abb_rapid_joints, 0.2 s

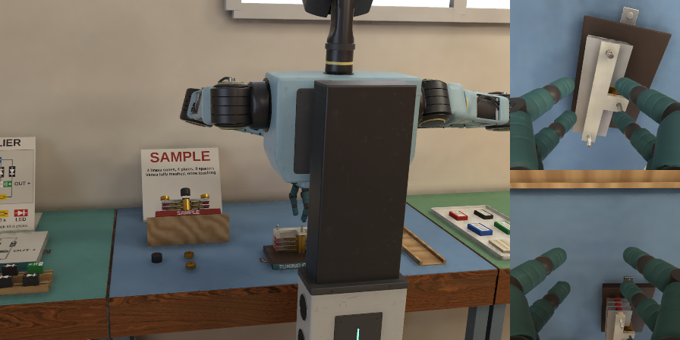R joints 61 76 -78 133 -104 78 56, 344 -241 158, 0 9 -100, -100 -1 0, 50, tips 18 -33 131, 19 33 131, -19 33 131, -19 -33 131. L joints 82 15 -106 116 -106 77 -66, 297 -14 120, 0 0 -100, -98 -18 0, 36, tips 19 26 130, 19 -26 131, -19 -26 131, -19 26 131. Torso joints 758. Base. Camera -1187 435 666, 95 -19 -26, -19 -98 2
T_ROB_R: MoveAbsJ [60.7,76.2,-77.7,132.8,-103.5,78.5,56.1], vmax, fine, tool0;
T_ROB_R: g_MoveTo 50.1;
T_ROB_R: Set_thumb [18.5,-33.1,130.5];
T_ROB_R: Set_index [18.6,33.1,130.9];
T_ROB_R: Set_middle [-18.6,33.0,130.8];
T_ROB_R: Set_ring [-18.6,-33.1,130.7];
T_ROB_L: MoveAbsJ [81.7,15.0,-106.4,115.7,-105.7,77.1,-65.9], vmax, fine, tool0;
T_ROB_L: g_MoveTo 35.6;
T_ROB_L: Set_thumb [18.7,25.6,130.3];
T_ROB_L: Set_index [18.6,-26.2,130.6];
T_ROB_L: Set_middle [-18.6,-26.1,130.8];
T_ROB_L: Set_ring [-18.6,25.8,130.6];
Set_torso [757.7];
Set_base [0.0,0.0,0.0];

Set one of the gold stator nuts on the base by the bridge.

T_ROB_R: Set_index [18.6,33.2,131.0];
T_ROB_R: Set_middle [-18.6,33.1,130.9];
T_ROB_R: Set_ring [-18.6,-33.2,130.8];
T_ROB_L: MoveAbsJ [81.5,25.2,-104.7,123.2,-105.8,79.9,-40.0], vmax, fine, tool0;
T_ROB_L: g_MoveTo 35.8;
T_ROB_L: Set_thumb [18.7,25.5,131.3];
T_ROB_L: Set_index [18.6,-26.4,130.6];
T_ROB_L: Set_middle [-18.6,-26.6,130.8];
T_ROB_L: Set_ring [-18.6,26.0,130.5];
Set_base [-0.2,0.0,0.0];
